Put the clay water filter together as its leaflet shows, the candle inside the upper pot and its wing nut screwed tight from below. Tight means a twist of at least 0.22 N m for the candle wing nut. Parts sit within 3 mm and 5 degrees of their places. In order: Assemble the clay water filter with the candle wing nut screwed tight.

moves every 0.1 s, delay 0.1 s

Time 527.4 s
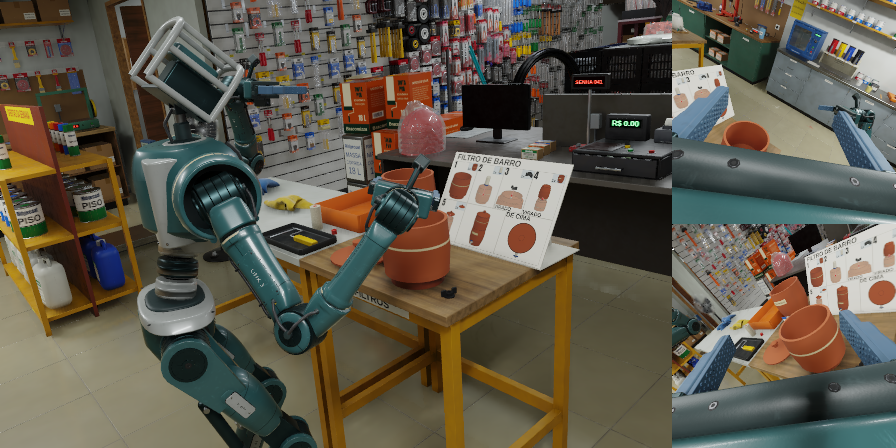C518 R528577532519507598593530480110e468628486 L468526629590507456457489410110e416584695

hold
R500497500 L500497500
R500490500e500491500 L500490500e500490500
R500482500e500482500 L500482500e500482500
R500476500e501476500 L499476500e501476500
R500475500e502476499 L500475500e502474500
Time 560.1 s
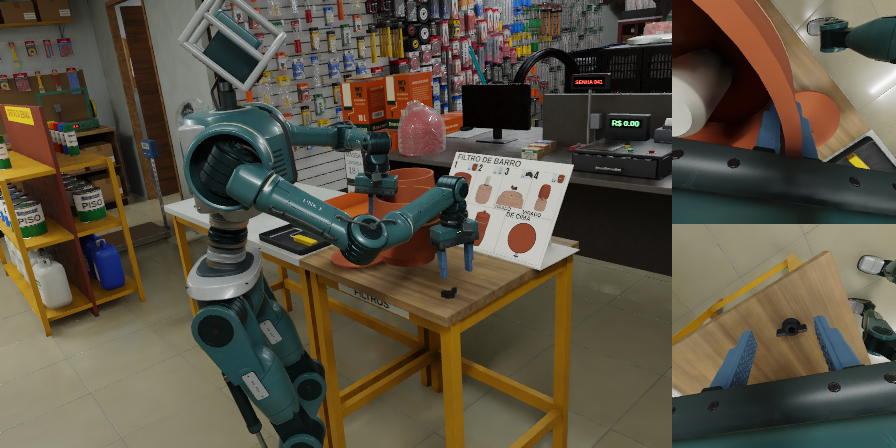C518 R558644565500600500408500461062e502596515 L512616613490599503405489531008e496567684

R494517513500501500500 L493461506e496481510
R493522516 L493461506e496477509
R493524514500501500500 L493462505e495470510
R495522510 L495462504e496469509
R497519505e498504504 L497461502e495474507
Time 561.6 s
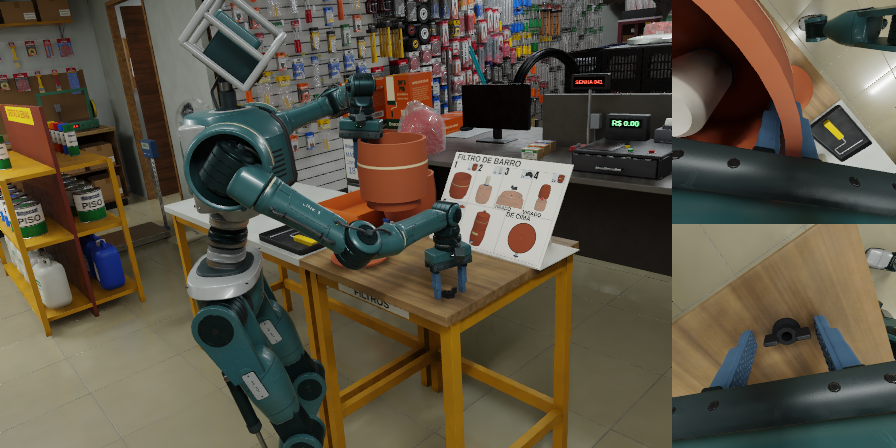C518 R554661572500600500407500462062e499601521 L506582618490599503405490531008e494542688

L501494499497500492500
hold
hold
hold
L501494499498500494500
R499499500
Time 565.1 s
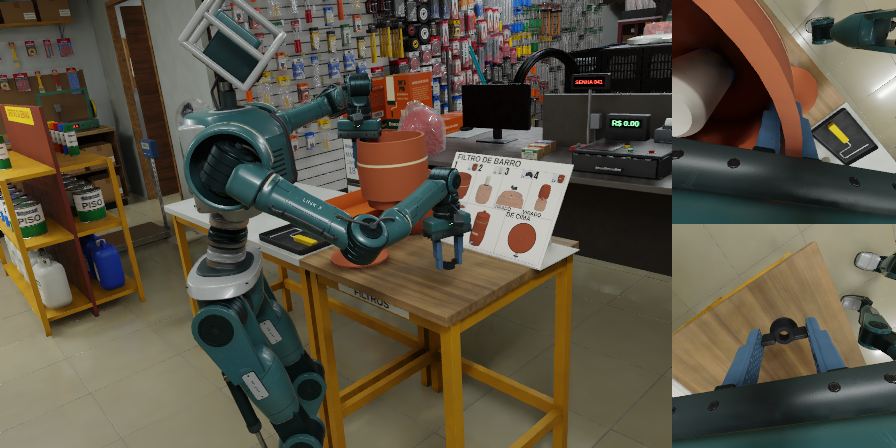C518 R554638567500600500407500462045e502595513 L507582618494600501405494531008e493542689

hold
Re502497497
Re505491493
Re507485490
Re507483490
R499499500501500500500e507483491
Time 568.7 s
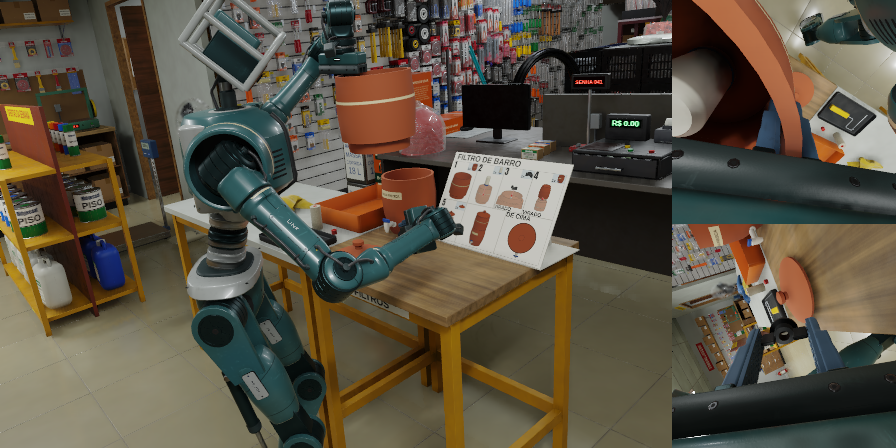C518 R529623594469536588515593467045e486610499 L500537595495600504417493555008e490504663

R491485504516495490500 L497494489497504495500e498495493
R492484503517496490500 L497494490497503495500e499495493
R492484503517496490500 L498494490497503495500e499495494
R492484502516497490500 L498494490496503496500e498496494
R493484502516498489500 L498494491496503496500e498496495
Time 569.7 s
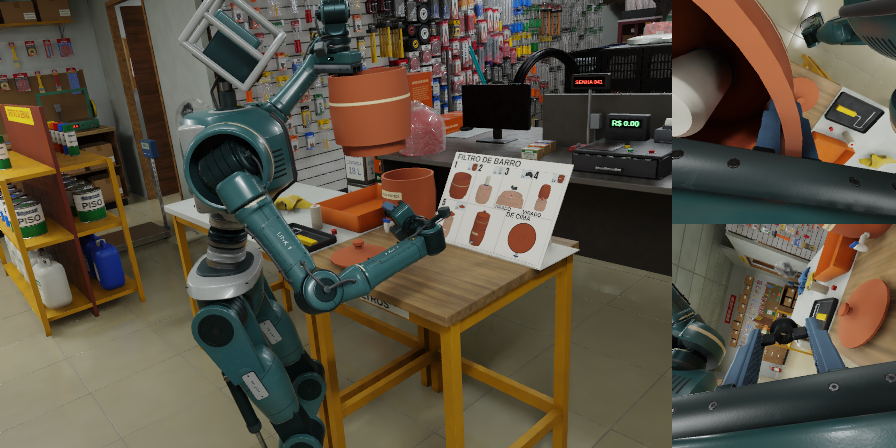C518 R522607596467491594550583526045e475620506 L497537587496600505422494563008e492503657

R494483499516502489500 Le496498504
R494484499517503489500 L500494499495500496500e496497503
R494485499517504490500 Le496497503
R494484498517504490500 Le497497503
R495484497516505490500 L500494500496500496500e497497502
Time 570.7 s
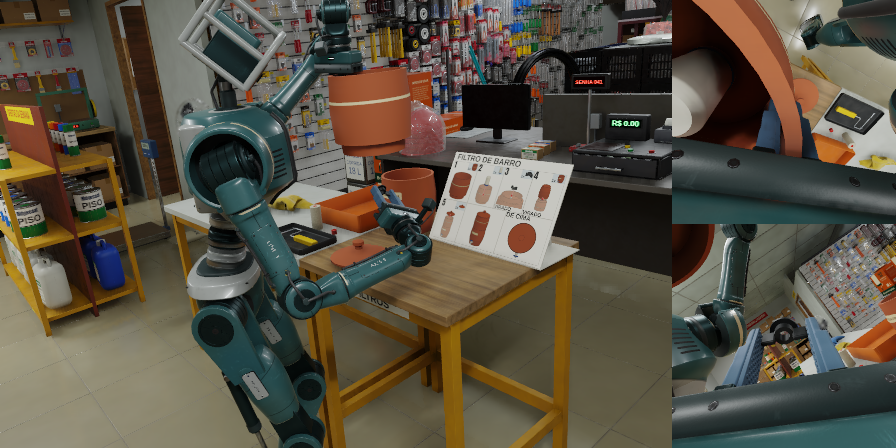C518 R517591593472449581579535550045e464627520 L497537588495600504423494563008e492503657

R497487495516509492500 L500494499e497497501
R497487495516510492500 Le497497501
R497488495516510493500 Le497497500
R497488494515511493500e491502512 Le497497501
R497488493515511494500e494501503 Le497496501
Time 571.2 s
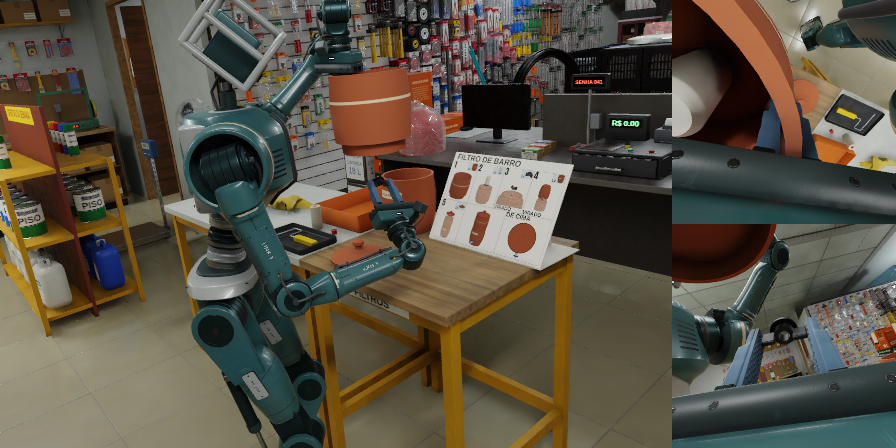C518 R516584590477430568590511541045e458628529 L497537587495600504423494563008e492503657

R498489493515511494500e497501497 Le497496501
R499491493515512495500e498501497 Le497496501
R499491492514513495500e497501497 Le497496501
R498492492514513496500e497501498 Le497496501
R498493492514513496500e498501498 Le497496501
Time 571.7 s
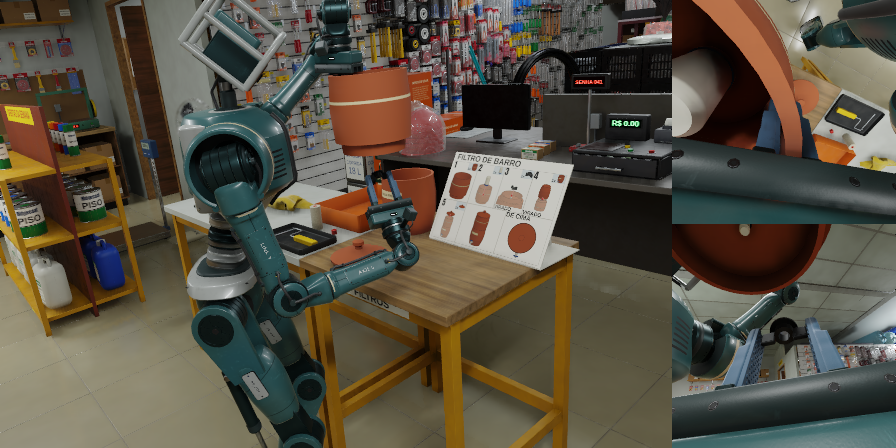C518 R516579586484416552598494520045e456629527 L497537587495600504423494563008e492503657

R499494492514514497500e498500499 Le497496501
R499494491513514497500e498500499 Le497496501
R499494491513514498500e498500500 Le497496501
R499495491513514498500e499500500 Le497496501
R499497491513515498500e499500501 Le497496501
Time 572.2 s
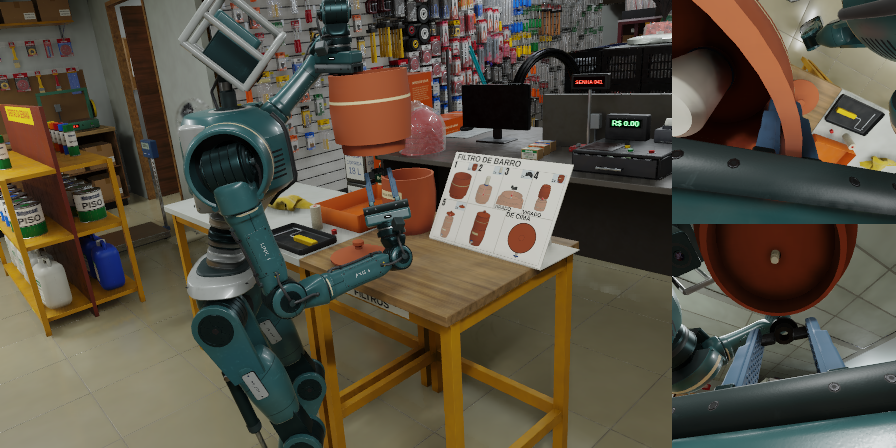C518 R516576582491406533599488493045e455629527 L497537587495600504423494563008e492503657

R499498490513515499500e500500500 Le497496501
R498498491513515500500e499500500 Le497496501
R498499491513516500500e500500501 Le497496501
R498500490512516501500e501500501 Le497496501
R499500491511515501500e502499501 Le497496501
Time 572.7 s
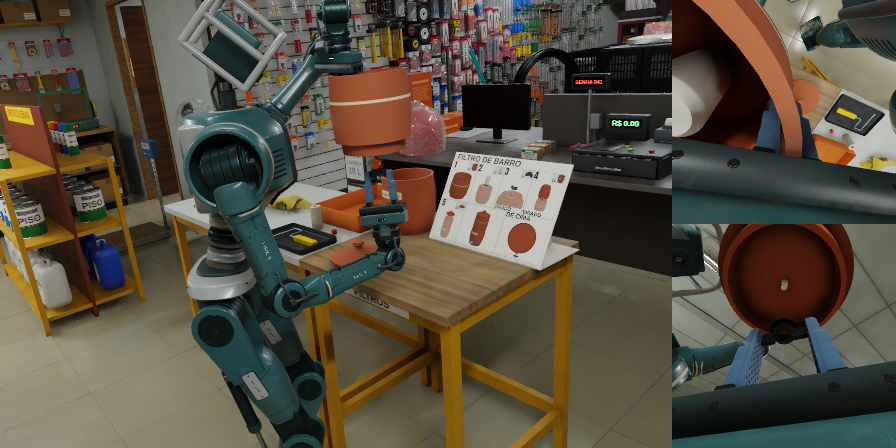C518 R516576577498401512593493463045e455629527 L497537587495600504423494563008e492503657

R499500492510512500500e504499500 Le497496501
R499499494508509500500e505499499 Le497496501
R499499497504505500500 Le497496501
Le497496501
R499500500 Le497496501
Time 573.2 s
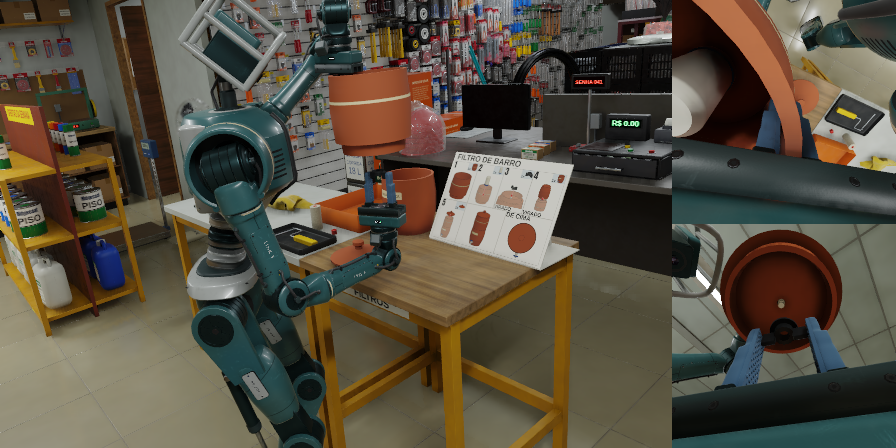C518 R516576574500400500585500448045e457629527 L497537587495600504423494563008e492503657

Le497496501
Le497496501
Le497496501
R499498500 Le497496501
R498490499 Le497496501
R497480499 Le497496501
R496471499 Le497496501
R496466498 Le497496501
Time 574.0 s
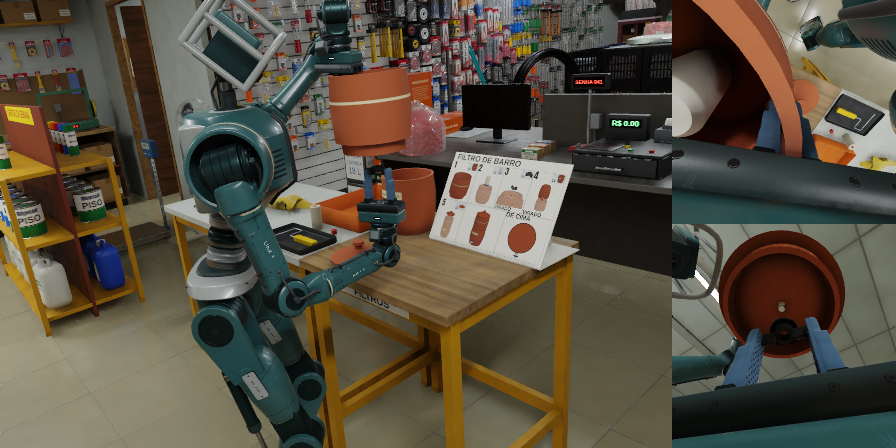C518 R515570573500400500585500448045e456629527 L497537587495600504423494563008e492503657

R497473498 Le497496501
R498483499 Le497496501
Le497496501
Le497496501
Le497496501
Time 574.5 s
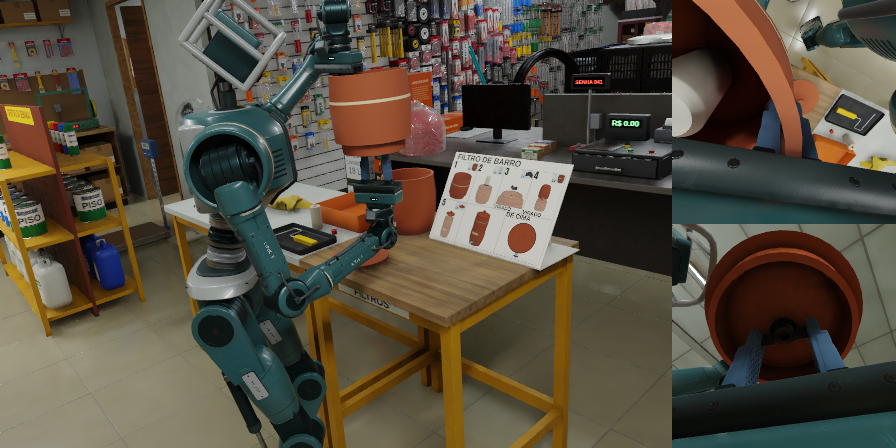C518 R515561573500400500585500448045e457629526 L497537587495600504423494563008e492503657

Le497496501
R499499501 Le497496501
Le497496501
Le497496501
R499498500 Le497496501
R499497501 Le497496501
R499496501 Le497496501
R499495500 Le497496501
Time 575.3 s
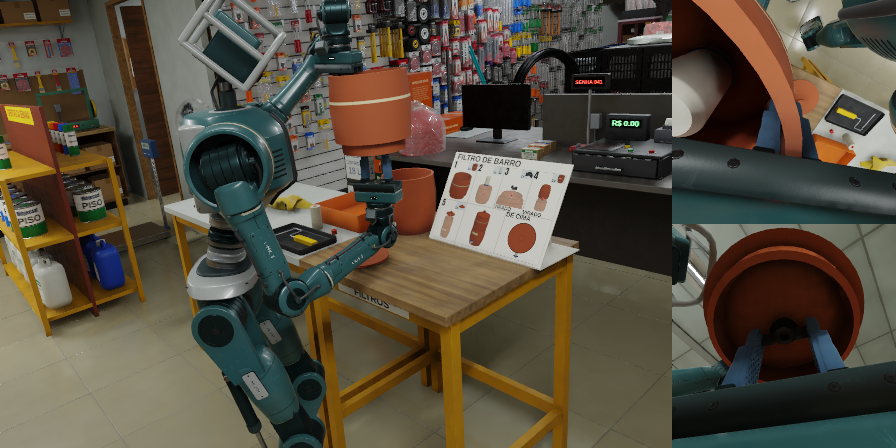C518 R515560573500400500585500448045e457629527 L497537587495600504423494563008e492503657

R499493500 Le497496501
R499493500 Le497496501
R499493500 Le497496501
R499494500500499501500 Le497496501
R499496500500492501500e499500501 Le497496501
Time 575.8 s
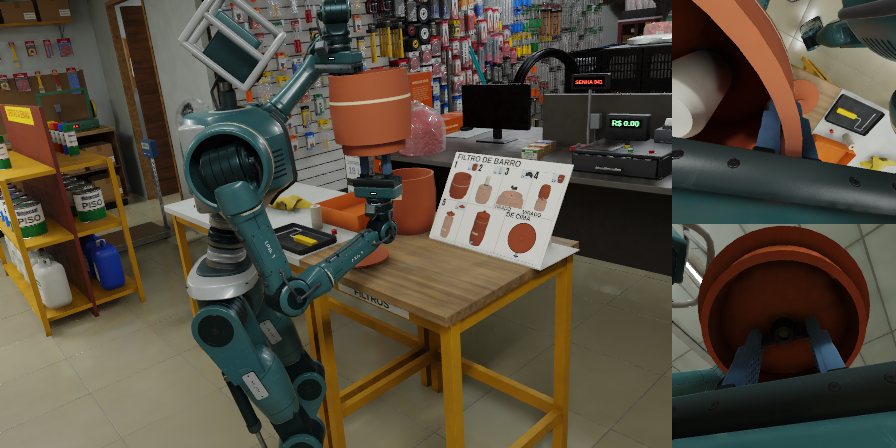C518 R515557573501400500586500448045e457628527 L497537587495600503423494563008e492503657

R499499500500485500500e499500502 Le497497500
R499499500500481499500 Le497497500
R500499499500480500500 Le497497500
R500499499500479500500 Le497497500
R501500498500480500500 Le497497500
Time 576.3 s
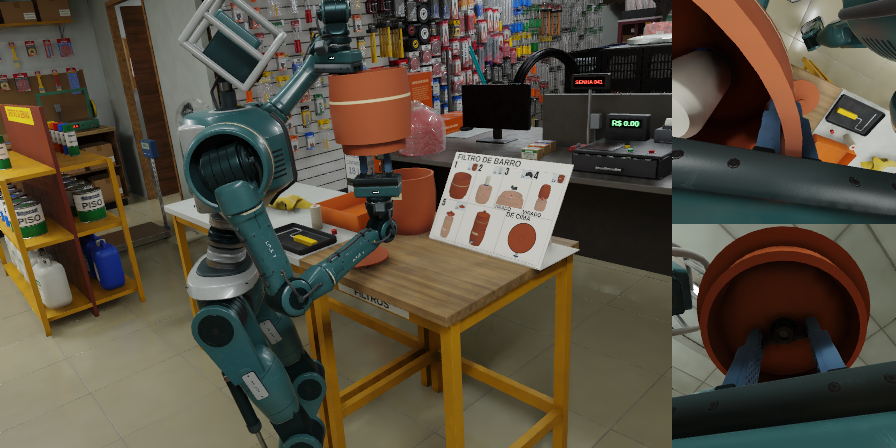C518 R515557573501400500598501478045e459628525 L497537587495600503423494563008e492503657

R501502499500480500500 Le497497500
R500503500500480500500 Le497497500
R500504500500480501500 Le497497500
R500504500500477501500 Le497496500
R500503500500465500500 Le496496501
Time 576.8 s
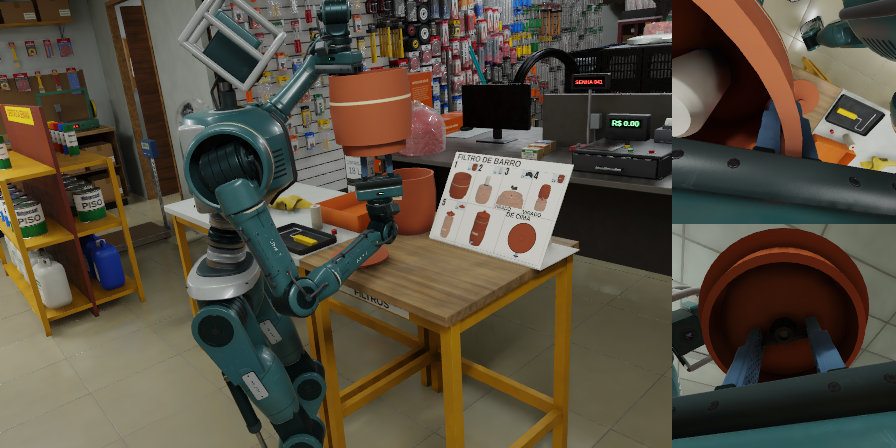C518 R515558573500400500599500516045e463627520 L498538587495600504422494563008e492503657

R500502500500451500500 Le496496501
R500502499500444501500 Le496496501
R500502499500442501500 Le496496501
R499501499500441500500 Le496496501
R500501499500442500500 Le496496501
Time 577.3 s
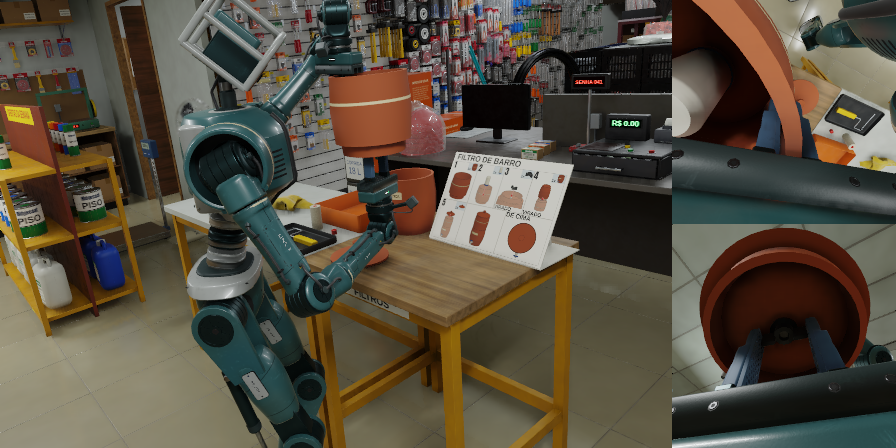C518 R515558573501400500543500590045e474621510 L498538587495600504423494563008e492503657

R500501499500442500500 Le496496501
R500502499500442500500 Le496496501
R500502499500442500500 Le496496501
R500502498500442500500 Le496496501
R500501498500441501500 Le496496501
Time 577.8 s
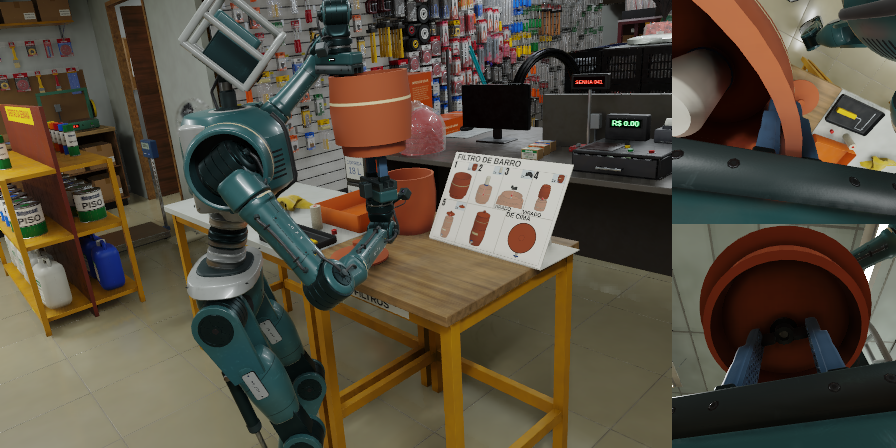C518 R515558573500400500443500582045e484613504 L498538587495600504423494563008e492503657

R500501498501442501500 Le496496501
R500502498501442501500 Le496495501
R500502498501442501500 Le496495501
R501502498501442501500 Le495495501
R501502498501446501500 Le495495501
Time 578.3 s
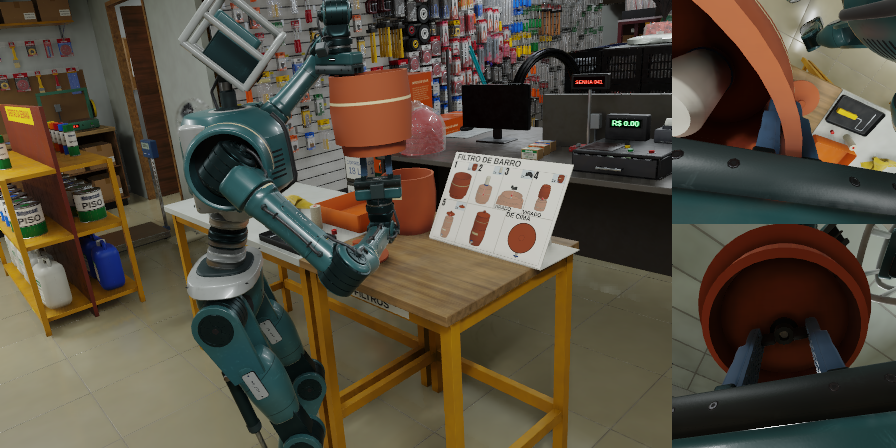C518 R515558573500400501400500492045e493604501 L498538587495600503423494563008e492503657

R501502498501465501500 Le495495501
Le495495501
Le495495501
Le495495501
Le495495501
Le495495501
R500501498501500501521 Le495495501
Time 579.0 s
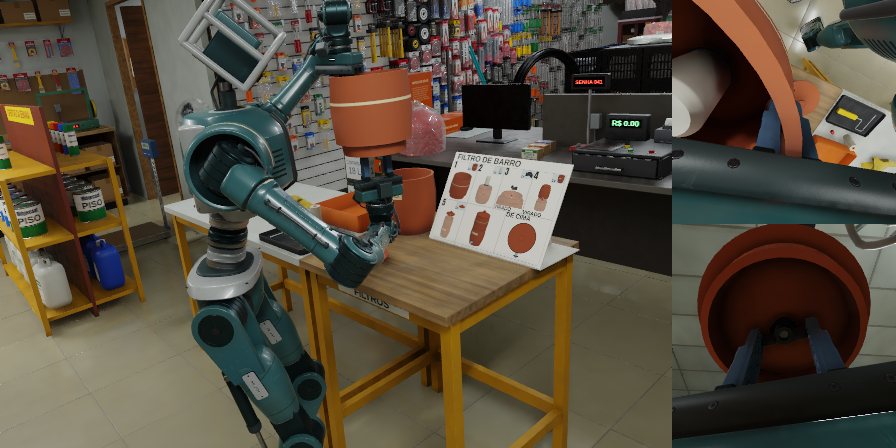C518 R515558573500400501408500462045e495601500 L498538587495600503423494563008e492503657

R500500499 Le495495501
R498497501 Le496495501
Le496496501
Le497496501
R498499500 Le497496501
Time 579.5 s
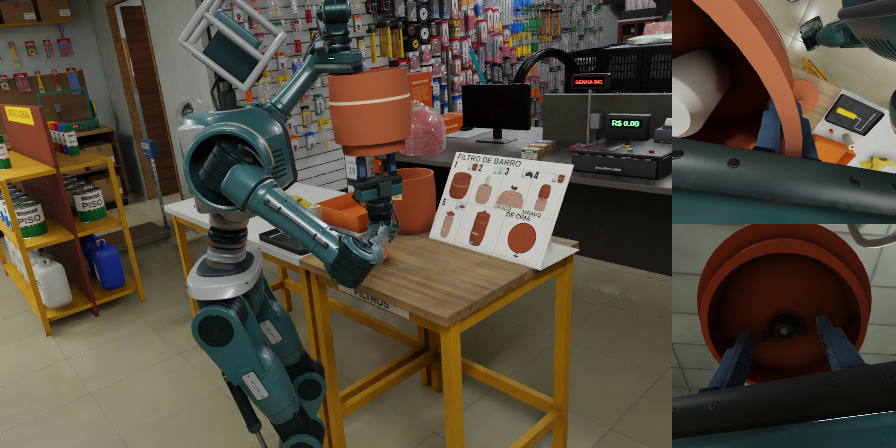C518 R515557573501400500408499462066e495602501 L497537587495600504423494563008e492503657

R498500500 Le497496501
R499505500 Le497496501
R499513500 Le497496501
R499528500 Le497496501
R501541496 L501494501e497497502
R507536481e483515496 L505495505496499496500e497499506
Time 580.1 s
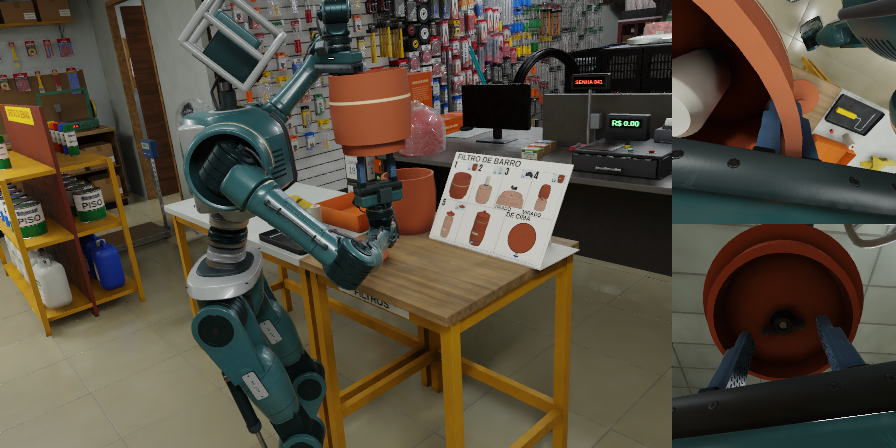C518 R515566573501400500408499462066e492605502 L497537587495600504423494563008e492503657

R513522464e479513483 L512496512496498496500e497501511
R517510454e480507474 L522501524496496496500e493502521
R519505451e481503474 L530507534496495495500e490504530
R520502451e485500476 L532518537496494495500e493511531
R519502453e486500480 L529527533496495495500e498517528
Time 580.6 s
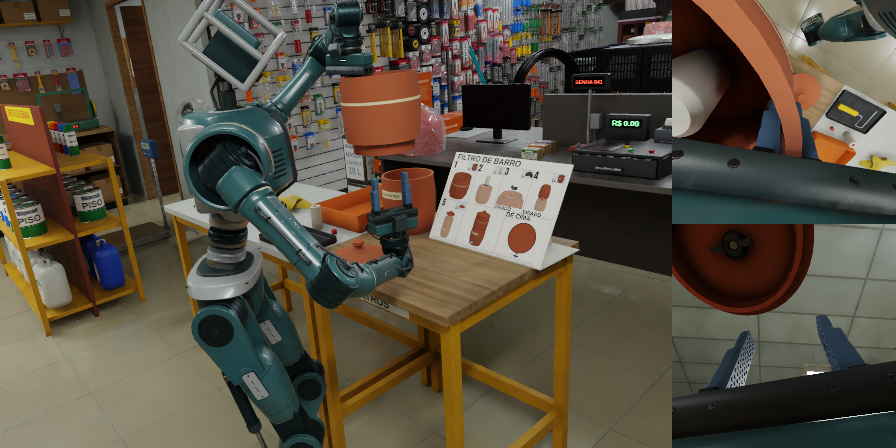C518 R523575553501400500408499462066e483608490 L507541599495600503419494559008e490507669

R515501460e489500485 L523536525497495496500e501520524
R509501472501504500500e490503493 L517542518497495496500e502521519
R504500485500522499500e488510501 L510547511496495495500e503521515
R501500496500542500500e488513507 L505549505496495495500e504520511
R499500500501553500500 L502549501496495495500e506521506
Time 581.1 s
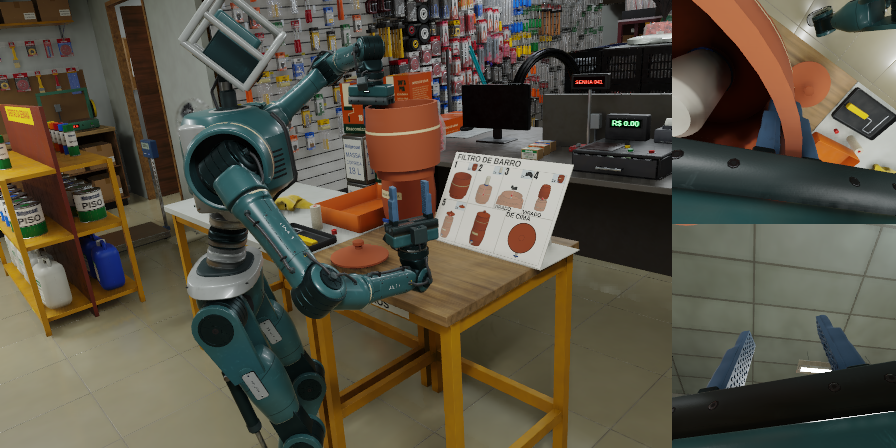C518 R530576538500400501402500482066e476611487 L516566610494600503414494550008e492519679

R499500500501555500500 L500550499496496495500
R499500500500555500500 L500550498496496495500
R499499500500555500500 L500549498497495496500
R498499500500555499500 L500549498497495496500
R499499500500555500500e490511511 L501549498497495495500e510521495
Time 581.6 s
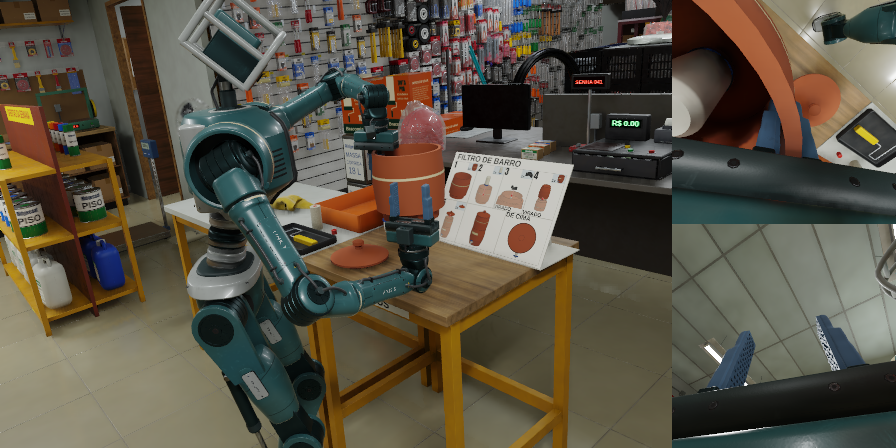C518 R530576538501400500431499572066e470618493 L516595611493600502410493542008e497533681

R499500500500555500500 L501549498497495495500e509521492
R499500500500556500500e489512514 L500550499497495495500e511523492
R499500500500555500500 L500549499497495494500e509525493
R499499500500555500500e489514518 L500546500497495494500e508525492
R498498500500555499500 L501531498497497494500
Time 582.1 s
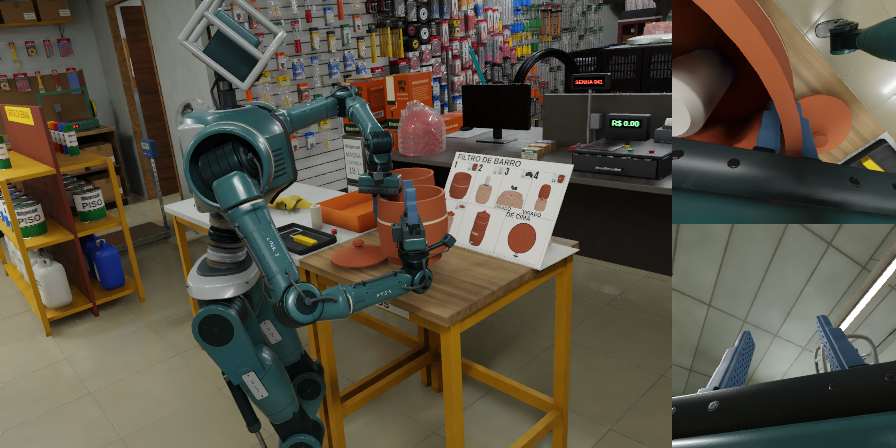C518 R530575538501400500523500597066e464622501 L516625610493600501406493533008e502545678

R498501500500555499500 L501519499497498495500
R499498500500555499500 L502505498
R499500499500555500500e491508522 L502501499
R499500499501555500500 L500499499
R498499500501555499500 L501498499
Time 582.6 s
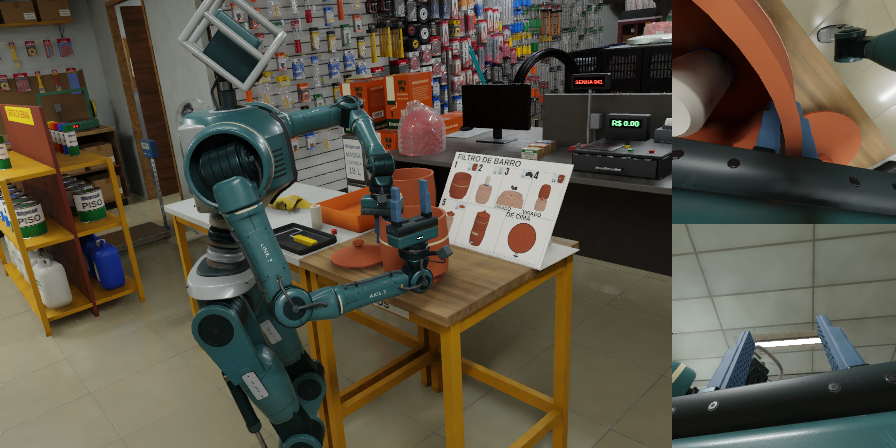C518 R530576538501400500594501533066e459628513 L516635610493600500405493531008e503550677

R498499500500555499500 L502498500499500494500
R499500500500552500500e494502524 L502498500
R499500500500533500500 L501497499499500494500
hold
R499499499500502500500
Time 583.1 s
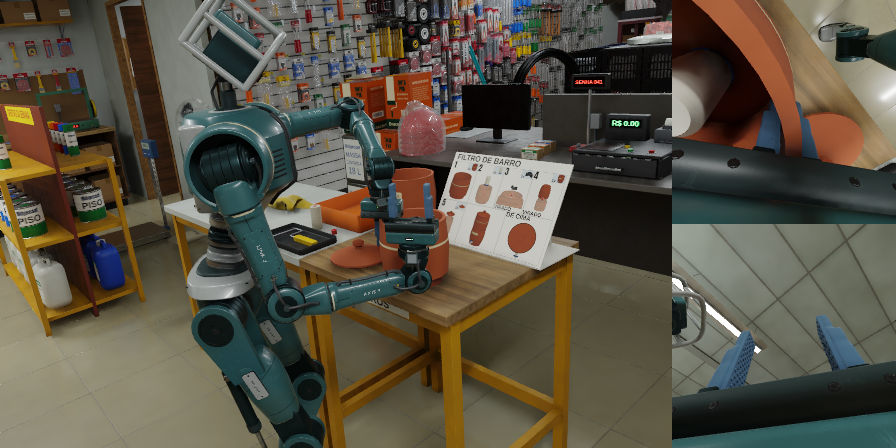C518 R530576538501400500590501456066e456629523 L516637610494600501405494531008e503550676

hold
hold
R499499500500502499500 L501500499500500500540
R499499500500505499500 L501500499500500500540
R500500500500507500500 L499502501500500499540
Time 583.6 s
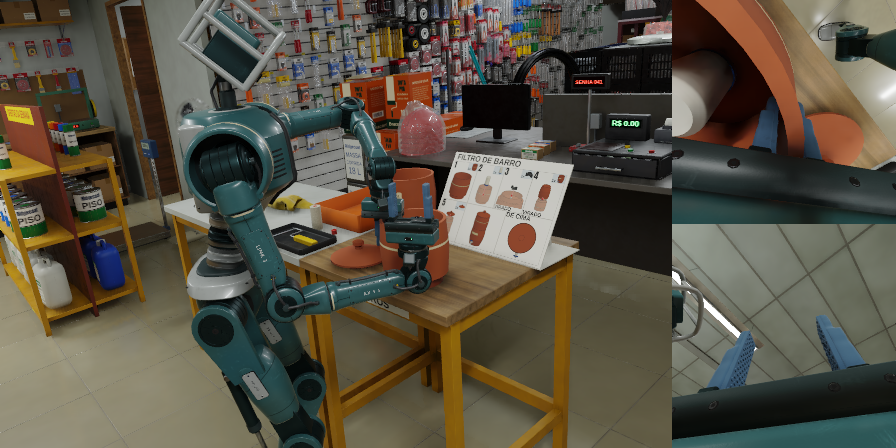C518 R530575537500400500588500453066e456629523 L517636610493600502405492531021e504551675

R500501501500506500500 L499502502500500498540
L500501501500500499536
L500499501
L500491500
R500499500 L501480500
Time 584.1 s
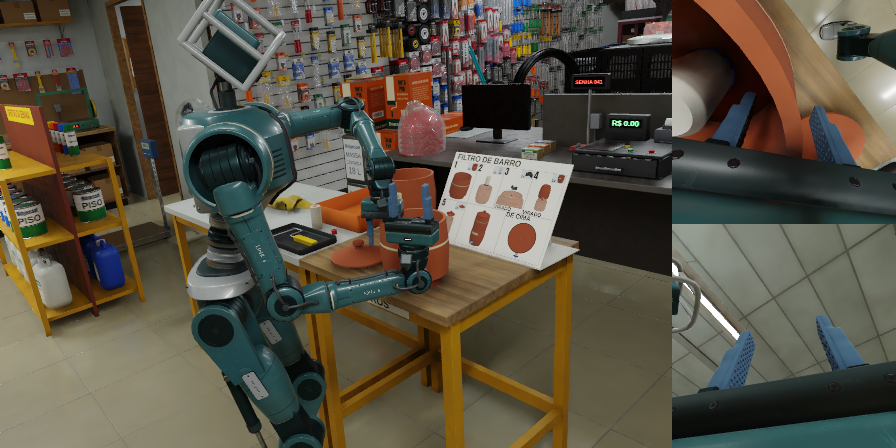C518 R530576538500400500585500448066e456629524 L516636610494600502405494531066e503550676

L503464499500500499500
L505454498499499498500
L512452496499492497500e494474503
L521459493499485496500e498478496
L534475488499481497500e505487487
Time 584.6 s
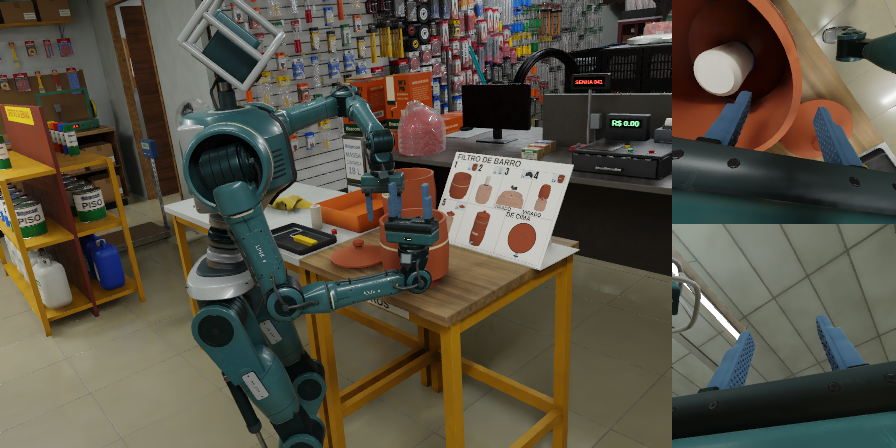C518 R530576538500400500585500448066e456629524 L522615608499600500402499521066e501539678

L543490485500481499500
R501500500500501500500 L538499486500481500500
L527500490500480500500
L513500496500473500500
L505500499500465500500
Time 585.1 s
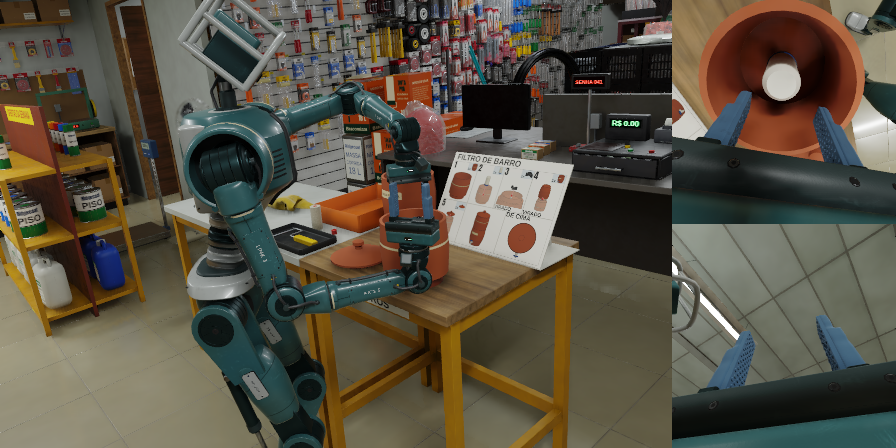C518 R530576538500400500585500447066e456629524 L538612603499600500402499482066e506539669

L501500500500461499500
L500500500500460499500
L500500500500461500500e499493498
L500500500500463500500
L500499500500476500500
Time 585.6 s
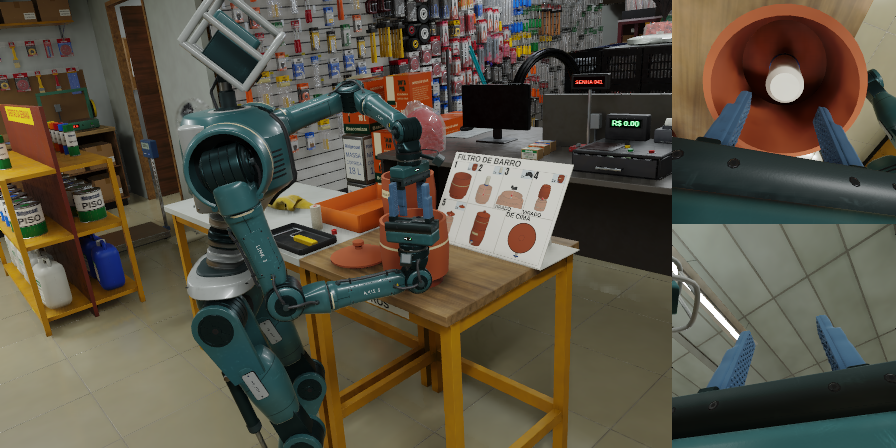C518 R530576538500400500585500447066e456629524 L538612603500600500436500423066e506537668

hold
L500500500
hold
L500500500500500500500
L500500500
hold
R501501500
hold
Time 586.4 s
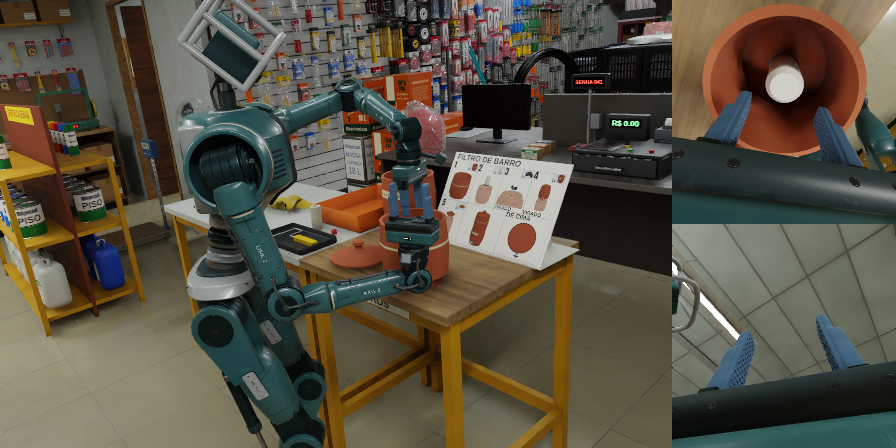C518 R530576538500400500585500447066e456629524 L538612603500600500443500418066e506536668

R500500500
hold
hold
L500510499500492500508
L500522499500484500500
L500533499500481500500
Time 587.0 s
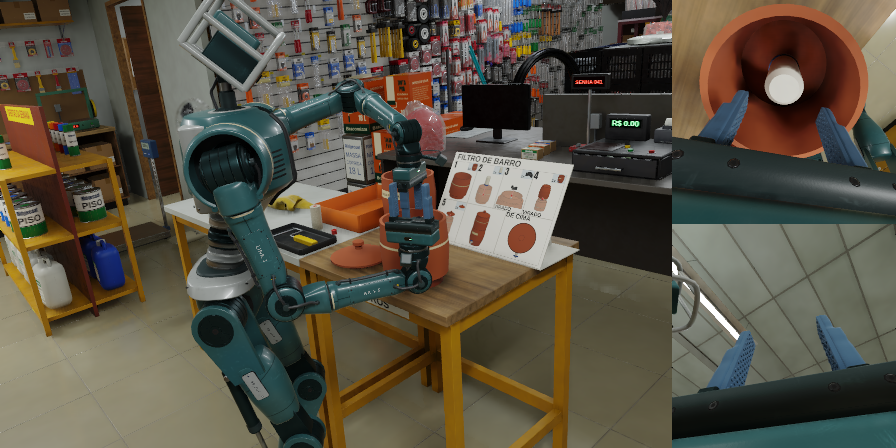C518 R530576538500400500585500447066e456629524 L538616603500600500452500412074e506538667

L500539500500480500500
L500538500500480500500
L500535500500480500500
L500527499499481500500
L500519500500482500500
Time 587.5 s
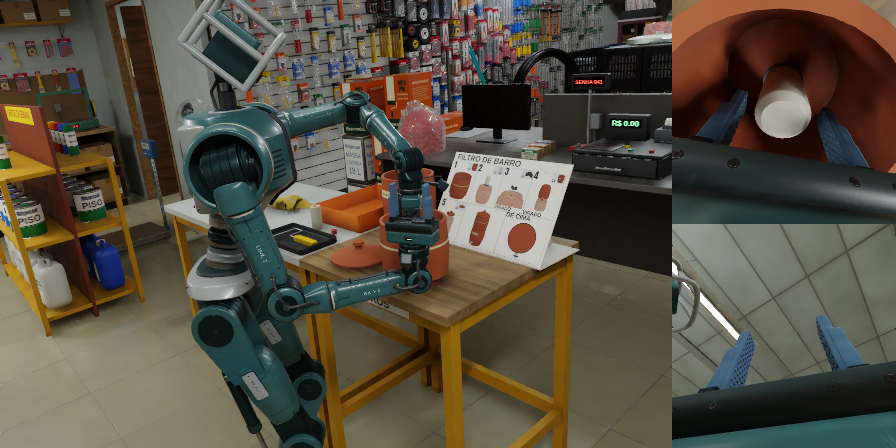C518 R530576538500400500585500447066e456629524 L538635603499600500486499401074e509547664

L500509500500489500500
hold
L500500500
L500500500500500500500
L500500500500500500460
L500500500500500500460
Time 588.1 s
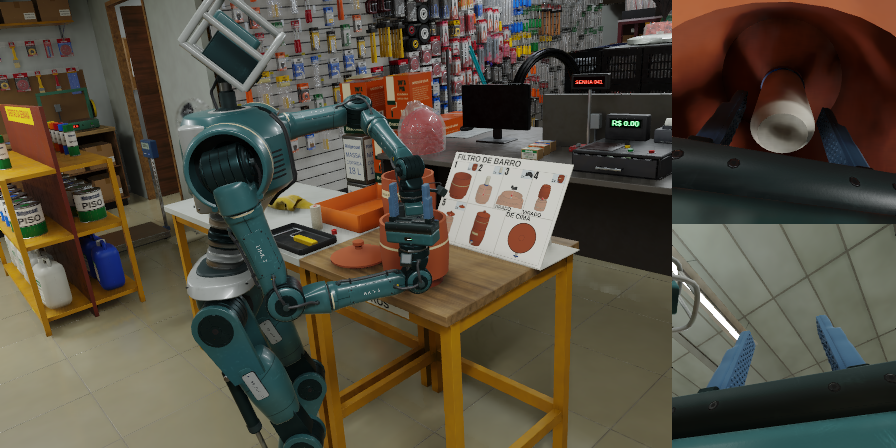C518 R530576538500400500585500447066e456629524 L538637603499600500496500400072e509549664

L500500500500500500460
L500500500500500500460
L500500500500500500460
L500500500500500500490
L500500500500500500490
L500500500500500500490
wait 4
L500498500
L500496500
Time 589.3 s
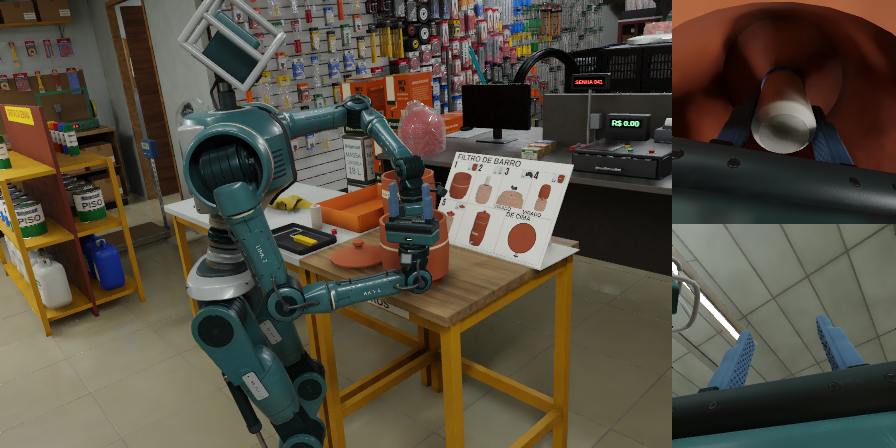C518 R530576538500400500585500447066e456629524 L538637603499600500496500400053e509549664

L500492499
L500490499
L500486500e499489500
L500476500500499499500
L501457499500492499500
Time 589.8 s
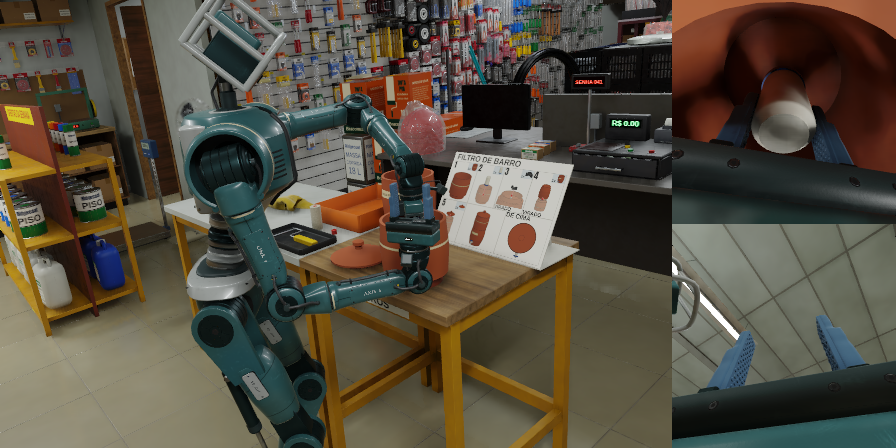C518 R530576538500400500585500447066e456629524 L538634603499600500497500400053e509545664

L500439498500484500500
L501432499500480499500
L500434499500479499500
L499438500499479499500
L500438499499479500500
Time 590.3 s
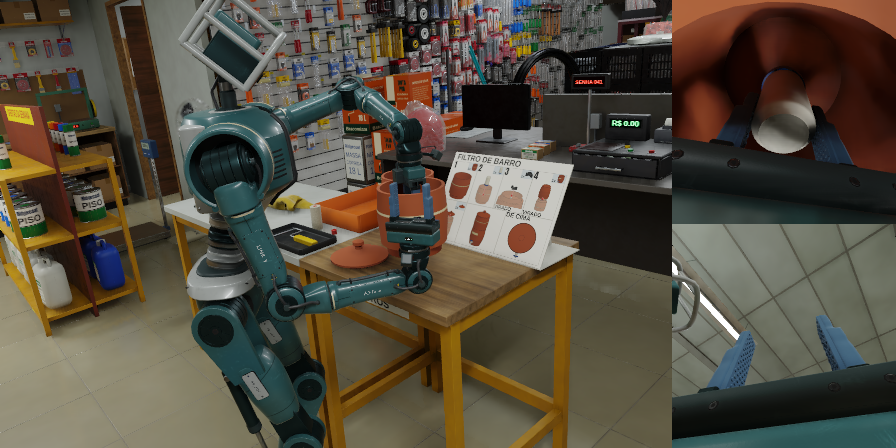C518 R530576538500400500585500447066e456629524 L538607603499600500526500403053e504531668

L499437498500480499500e489470499
L496439494500480499500e489470495
L491441489500480499500e489470492
L487443484499480500500e489471489
L483446479499480500500e489471484
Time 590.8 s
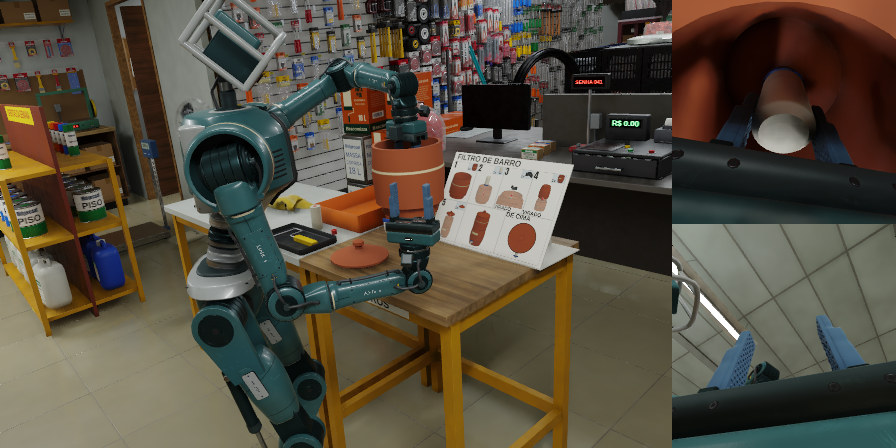C518 R530576538500400500585500447066e456629524 L536579600499600500559501419053e499517665

L480448475500480499500e489471481
L477450473500480499500e488471478
R498500501 L477450472500479499500e486472477
R496500507 L477453472500480500500e485474476
R493499517 L477453472500480500500e484475475
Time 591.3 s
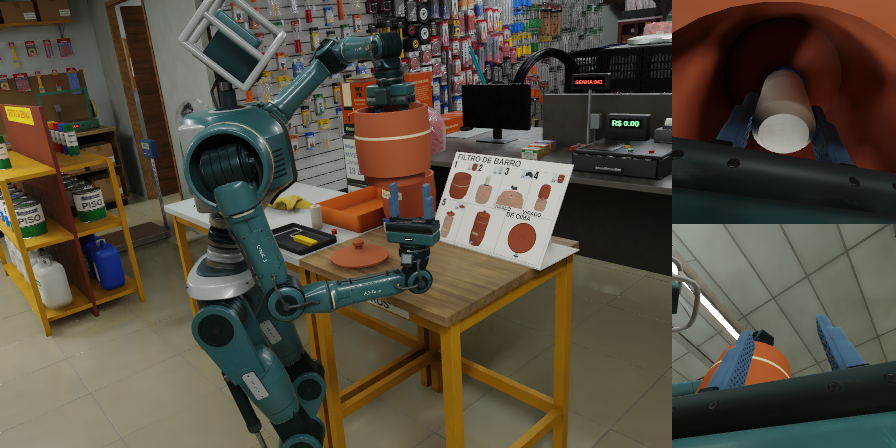C518 R530576538500400500585500447066e456629525 L526555587499600500584501446053e493503653

R488499529e494501508 L477453472499480499500e482476474
R484500540e493502505 L478456474499480499500e481478475
R483501545e496501501 L483465480499480499500e483483480
R483500546e501500497 L489477488500479500500e487487486
R483500545e503499499 L496487496500478500500e490491493
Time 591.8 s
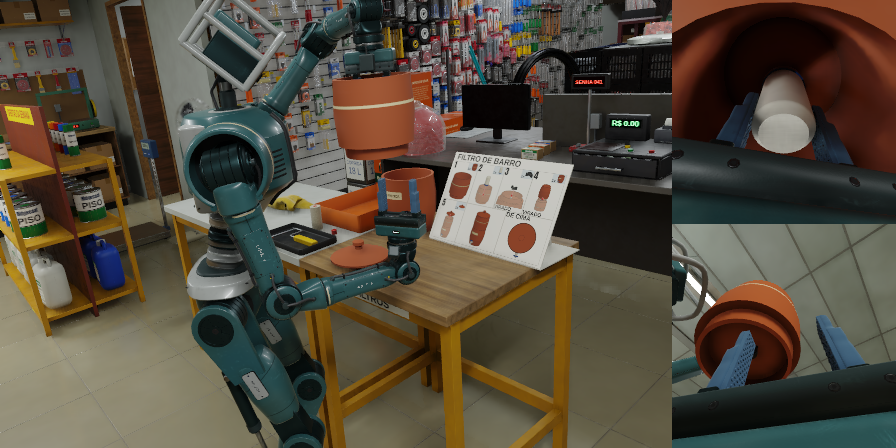C518 R523576556500400500585500447066e454629527 L516537574500600500598500480053e486493642

R484500544e506499501 L499492500500476500500e491493496
R486500535e508499500 L500494501500476500500e488491497
R490500524e508498498 L499495500500478500500e484488494
R494500512e505499498 L499494500500486500500e486490495
L499494500500495499500e493495498
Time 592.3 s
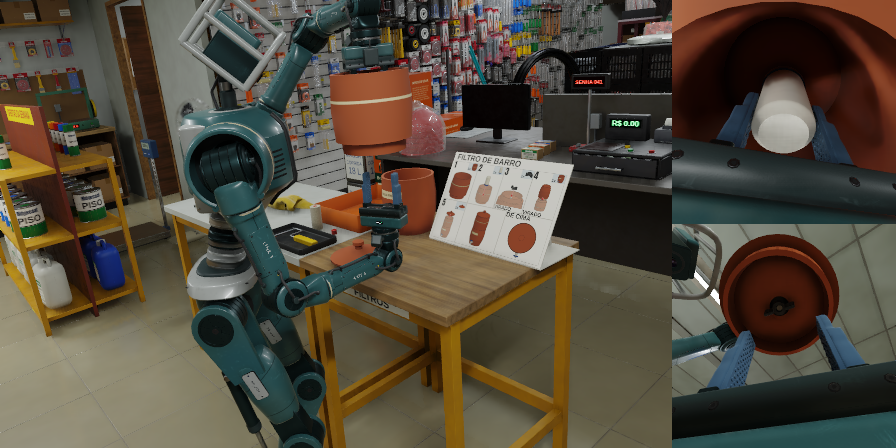C518 R516576573500400500585500447066e457629527 L515536573499600500598501521053e480489639

Le498499500
hold
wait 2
L498494500
hold
L498494500
